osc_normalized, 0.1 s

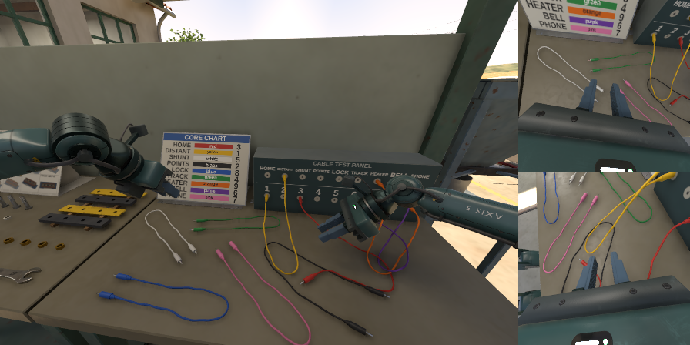R 508 -119 111, 8 70 -71, 99 -10 1, 26. L 478 281 227, 60 -11 -79, -18 -98 1, 26. Base. Camera 121 11 466, 90 11 -43, 12 -99 0

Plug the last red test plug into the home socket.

[-0.032, -0.020, -0.033, 0.005, 0.004, 0.192, 0.54, 0.000, 0.000, 0.000, 0.000, 0.000, 0.000, 0.53, 0.000, 0.000, 0.000]
